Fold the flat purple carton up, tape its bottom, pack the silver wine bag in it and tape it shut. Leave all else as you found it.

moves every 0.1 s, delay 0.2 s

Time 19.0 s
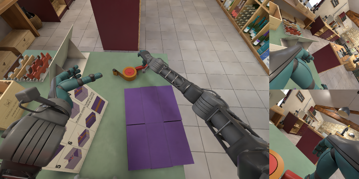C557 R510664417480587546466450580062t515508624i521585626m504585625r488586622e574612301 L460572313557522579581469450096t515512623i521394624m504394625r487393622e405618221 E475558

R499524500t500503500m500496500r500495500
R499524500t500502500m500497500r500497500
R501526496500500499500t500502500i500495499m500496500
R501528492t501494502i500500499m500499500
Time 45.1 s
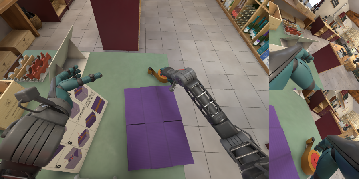C557 R549658366526594521439499580096t515488623i521602625m504607625r488607622e604631268 L460572313557522579581469450096t515512623i521394624m504394625r487393622e405618221 E475558

R473497471492486491500
R472499470492486492500
R471503468492486495500
R468507464492485499500
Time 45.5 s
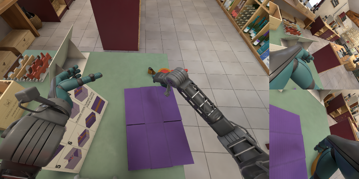C557 R538656354535592516425517564096t515488623i521602625m504607625r488607622e601631272 L460572313557522579581469450096t515512623i521394624m504394625r487393622e405618221 E475558

R466510461492484501500
R466511461491484502500
R466511461491485502500
R465511461491485503500
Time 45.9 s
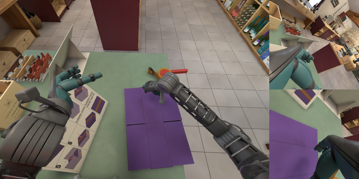C557 R526659340535593514415525546096t515488623i521602625m504607625r488607622e598632272 L460572313557522579581469450096t515512623i521394624m504394625r487393622e405618221 E475558

R465511461491485503500
R466511461492484502500e482509495
R466511462492484502500
R466512463492485503500
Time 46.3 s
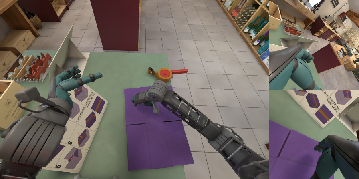C557 R510664323528595509406526522096t515488623i521602625m504607625r488607622e593635271 L460572313557522579581469450096t515512623i521394624m504394625r487393622e405618221 E475558

R470514468493487502500
R477517474494490502500
R486520484496494502500
R493521492498497501500
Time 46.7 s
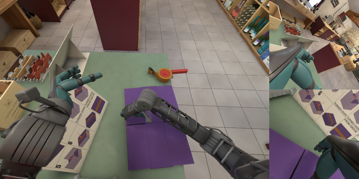C557 R495670306524597504403524496096t515488623i521602625m504607625r488607622e583639268 L460572313557522579581469450096t515512623i521394624m504394625r487393622e405618221 E475558

R498518497
R499512500
R500506501
hold
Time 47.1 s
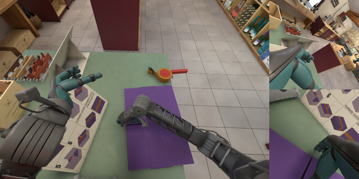C557 R492678302523597502403523491096t515488623i521602625m504607625r488607622e583640267 L460572313557522579581469450096t515512623i521394624m504394625r487393622e405618221 E475558

hold
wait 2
R500502500
R500505500
R500506500
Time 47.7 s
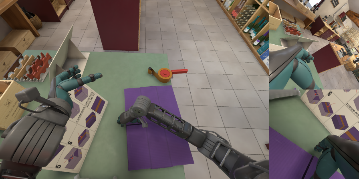C557 R492679302522597502403522491096t515488623i521603625m504607625r488607622e583640266 L460572313557522579581469450096t515512623i521394624m504394625r487393622e405618221 E475558

R500506500
R500506500
R500506500
R500500500
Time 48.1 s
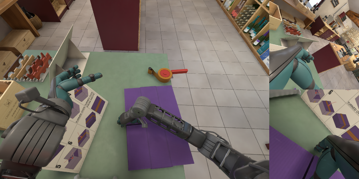C557 R492681302522597502403522491096t515488623i521603625m504606625r488607622e583640266 L460572313557522579581469450096t515512623i521394624m504394625r487393622e405618221 E475558

R501499499
hold
hold
hold
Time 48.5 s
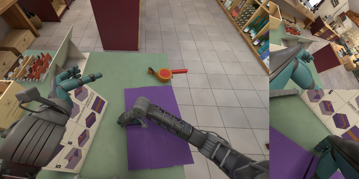C557 R492681302522598502403522491096t515488623i521603625m504606625r488607622e583640266 L460572313557522579581469450096t515512623i521394624m504394625r487393622e405618221 E475558

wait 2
R504499501
R509499501
R516499502
R522499502
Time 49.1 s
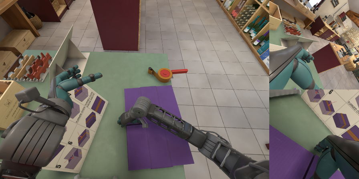C557 R493681302522597502403522491096t515488623i521603625m504607625r488607622e584640266 L460572313557522579581469450096t515512623i521394624m504394625r487393622e405618221 E475558

R526499502
R527500502
R522500502m500499500
R515500502499500500500i500503499
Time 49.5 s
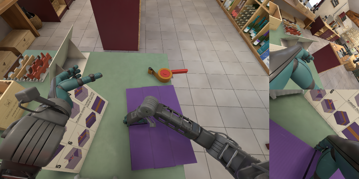C557 R504681303522597502403522491096t515488623i521604625m504607625r488607622e594638264 L460572313557522579581469450096t515512623i521394624m504394625r487393622e405618221 E475558

R507500501i500502499
hold
hold
hold
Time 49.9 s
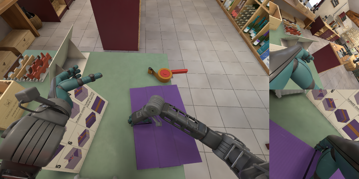C557 R508681304522598502403522491096t515488623i521605624m504607625r488607622e597637263 L460572313557522579581469450096t515512623i521394624m504394625r487393622e405618221 E475558

hold
hold
hold
hold
hold
hold
Rm500499500
hold
hold
hold
hold
hold
hold
Rm500499500
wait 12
R506494500501501502500t500515502i500487502r500492500
R512486501501502505500t500518502i500483502r500488500
R522475501502503510500t500517501i500485501
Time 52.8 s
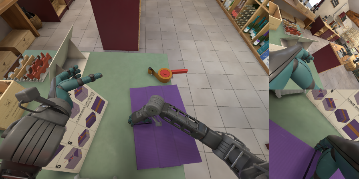C557 R508680304521598502403521492096t515490623i521603624m504607625r488605622e598637263 L460572313557522579581469450096t515512623i521394624m504394625r487393622e405618221 E475558

R530469502502503514500t500512500i500504500r500489500e540486478
R538472504502504516500t500512500r500489500e545482470
R542480506502504518500t500510500i500493500m500494501r500497500e544479463
R547491509503504518500t500506500i500496499m500495500r500497500e538479457
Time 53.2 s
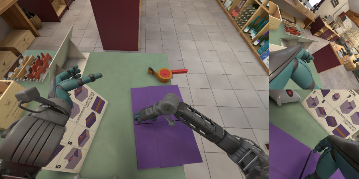C557 R520668305503600504400503497077t515510624i521597626m504606625r488590622e614631254 L460572313557522579581469450096t515512623i521394624m504394625r487393622e405618221 E475558

R551501513503504518500i500491499m500488500r500496500e527483453
R554507515503505518500i500491499m500489499r500489500e515491454
R555508516503505518500i500488500m500488500r500496500e503499458
R556508515503505518500i500494500m500488500r500495500e494505466
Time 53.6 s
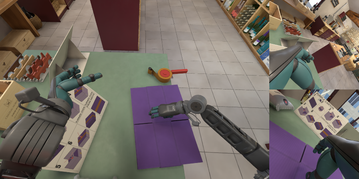C557 R538667310480598509402479502062t515516624i521589625m504597625r488586622e625625240 L460572313557522579581469450096t515512623i521394624m504394625r487393622e405618221 E475558

R556509515503505518500i500496500m500488500e489508476
R556510515503505518500t500506499i500495500m500499500e488510487
R555509515503505518500t502523495i500485498m500497499e488511498
R555509516503505518500t500503500i500498500m500498500e489511508
